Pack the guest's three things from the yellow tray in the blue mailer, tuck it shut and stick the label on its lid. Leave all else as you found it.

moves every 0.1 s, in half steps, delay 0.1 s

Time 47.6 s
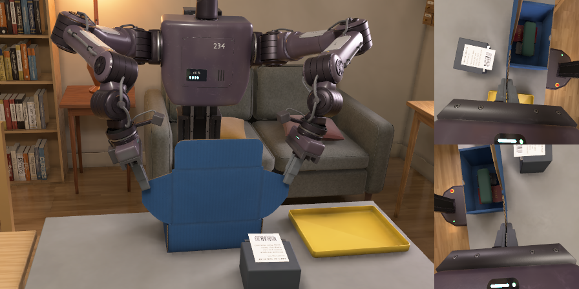C522 R467629500533594504508501400002e408552566 L551629514467594491473500596002e604551591

R501498533501552498500 L488498530502448501500
R506500533501556498500 L483498530500444500500
R510498532500558500500 L480498526502442501500
R513498531500558500500 L477498525502442501500
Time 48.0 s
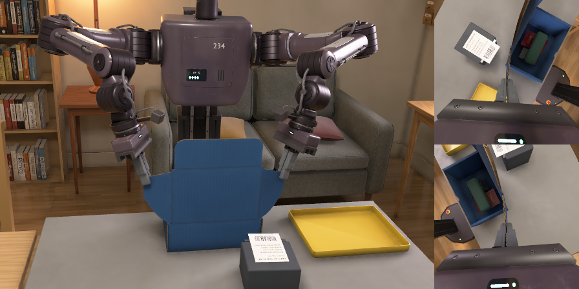C522 R468629506532594490468500405002e397555572 L549629520474594479438500578002e610554596

R516500529501558498500 L475498522502440501500
R521500526501560498500 L473498519502440501500e480492481
R522500525500560500500e515494491 L471498516502442501500
R525500523498556499500 L470498515500444500500
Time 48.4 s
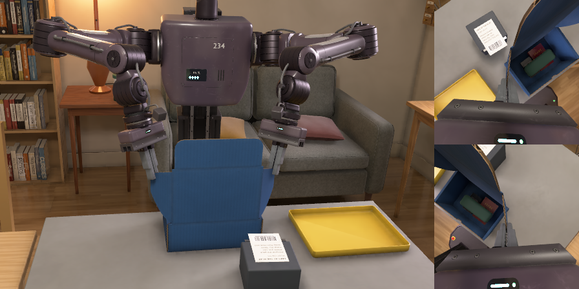C522 R471629512524594477429500429002e396556572 L543629525486594470410500543002e607553594

R525502523496554498500 L470500514496446500500
R525504523493552497500 L470504515493448501500
R524506525489550495500 L468506515488450502500e452484465
R521510526483546493500 L469510517482454501500e447464471
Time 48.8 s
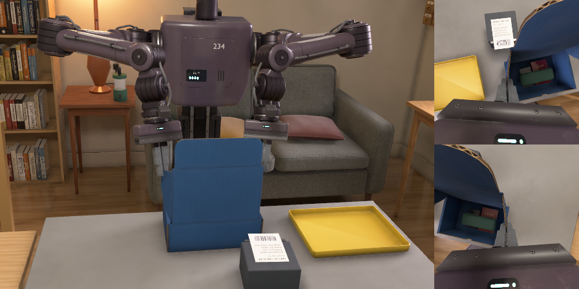C522 R477630517513592464407499464002e401556569 L537630527500593462400501503002e599551587

R519514527480540491500e528492486 L474514521478460501500e444460474
R512520529475528492500e522486490 L479518524471472501500e446466479
R506522526471516492500e514498493 L487522525470482498500e448474480
R500524526471508492500e505514493 L492524525469492496500e451492477
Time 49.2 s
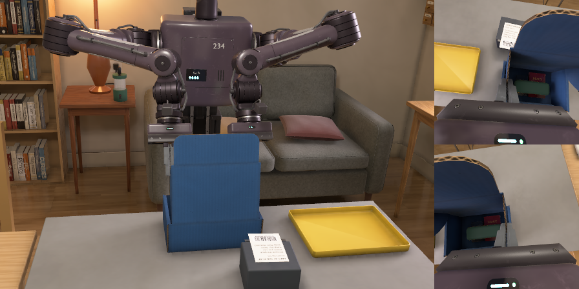C522 R480633522507583445401501489002e405554567 L532633531512584446403498476002e586543582

R496526524470502494500 L494524524469498496500e453506474
R495528522471496497500 L499526523470504494500e440504473
R493528521472492499500e487540501 L501528522471506492500e423500472
R492526518473488502500e475536509 L503524519476510490500e413496479
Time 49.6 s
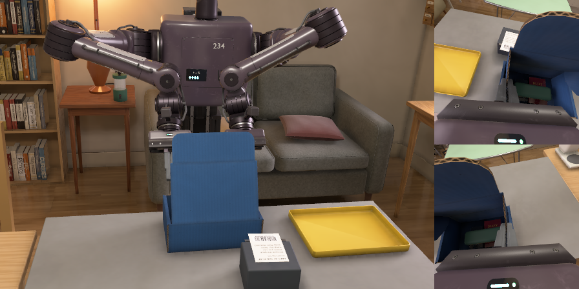C522 R479639527510567427401503488002e404560566 L531639536515568428403497477002e572543576

R492522514479488504500 L504520517480512490500e420500484
R492512508490494502500 L502510510490508494500e456502492
R498504504497498501500 Le489500500
hold
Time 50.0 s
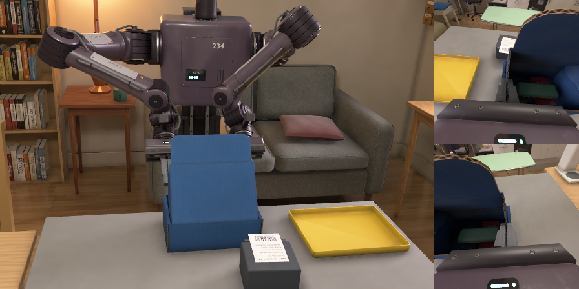C522 R477642529515557419402500482002e401561568 L531643538514557419401501484002e560543574

hold
hold
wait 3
L501498503
hold
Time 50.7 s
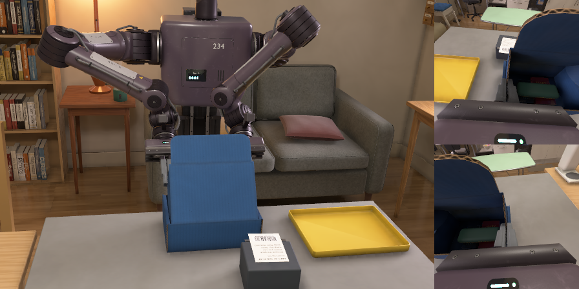C522 R477642529514557419402500482002e401561568 L532643538514558419401501484002e560543574

hold
R502500501502500501513 L501498503
hold
hold
hold
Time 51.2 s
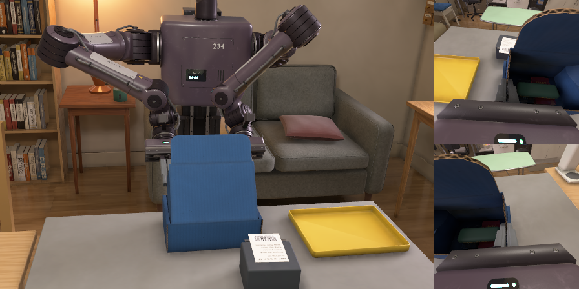C522 R477643529514557419402499482015e401561568 L532643538514558420401501484002e561542574

R504498502
hold
R500490515504500500500
R498478536513500501500
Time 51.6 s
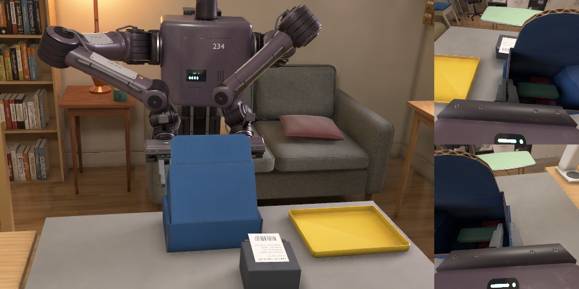C522 R477642530515559420402500482015e400562568 L532642538514558420401501484002e561542574

R476474536522500505500e469508522
R450478516533496509500e426490562
R434482498539490510500e410482586
R428486491542486509500
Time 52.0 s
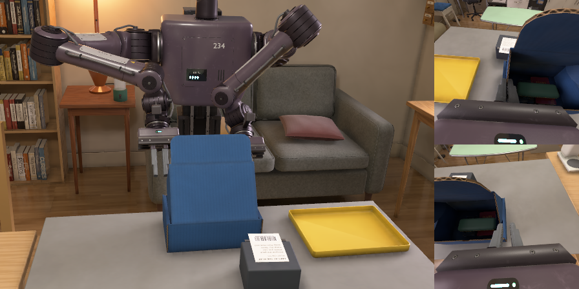C522 R468638534513576436402499478015e387561579 L532643538514558420401501484002e561542574

R445488492532488507500
R476492496516494503500 L501498503499500502500
R497498501
hold
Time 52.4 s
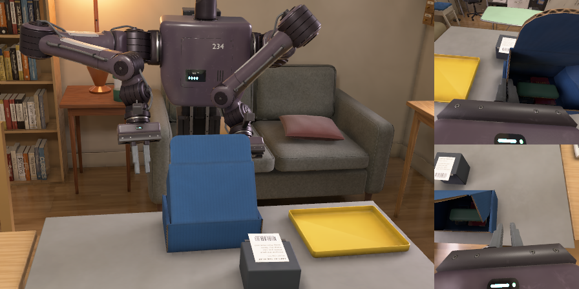C522 R460636532515585449404500473015e381561587 L532642538514558420401501483002e561542574

hold
hold
R506470492502520490540
R511442479506540481540
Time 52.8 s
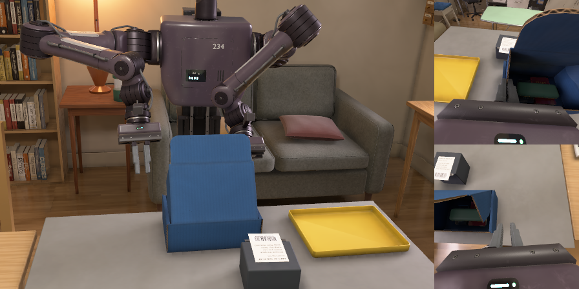C522 R460634531514585449402504479015e381561587 L532642538514558420401501483002e561542574

R513432473509548478540
R513434475509548478540
R513434475507548477540e527460481
R515436476507548477531e530446486
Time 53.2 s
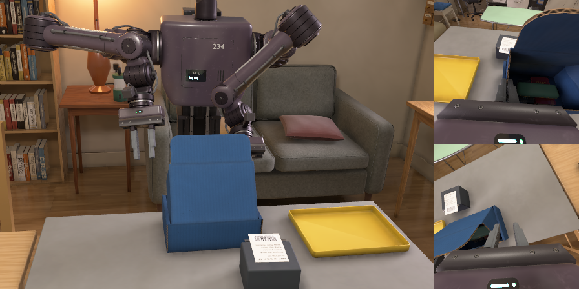C522 R463620525511586450403521515043e387553582 L532642538514558420401501484002e561542574

R518436477509548478500e534436491
R521442481509548478500e538438492
R530448485507548477500e544440493
R541458491507548477500e551440491
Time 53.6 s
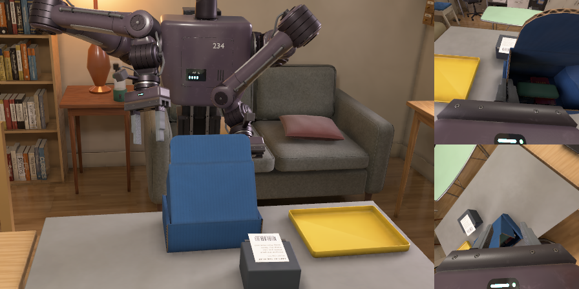C522 R468607520508588453421535550060e395539581 L532642538514558420401501483002e561542574

R552468496509546478500e561442489
R563476500509546478500e566456482
R577486508507548477500e574464479
R585496514507548477500e581468478
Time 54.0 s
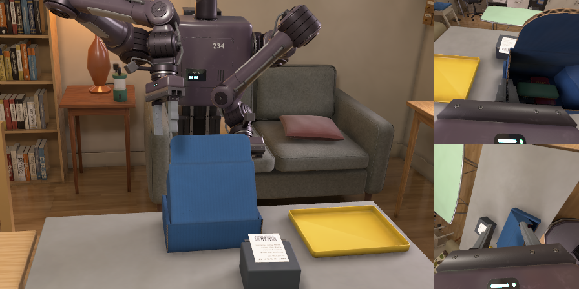C522 R481602520507589456451542576060e409529578 L532642538514558420401501483002e561542574

R589504516507546477500e581482471
R589510516507542479500e579498468
R576524515504530484500e569510470
R557534513503514493500
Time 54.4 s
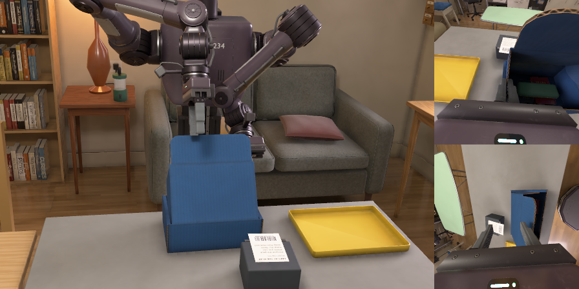C522 R499605523507591458482542589060e425527572 L532642538514558420401501483002e560542574

R528532521502504496500
R504526532
R493526538498500499500
R493532538
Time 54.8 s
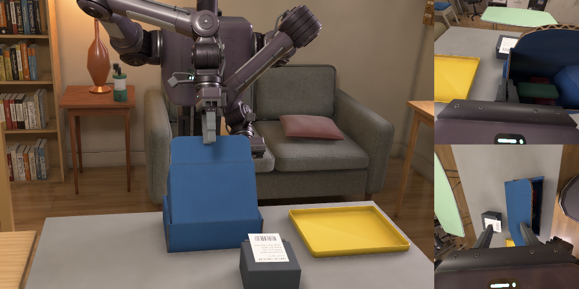C522 R503611528508590458485543589059e428529570 L532643538514557419401500484002e560543574

R493540532
R494546524
R496546516
R496542509e509514489
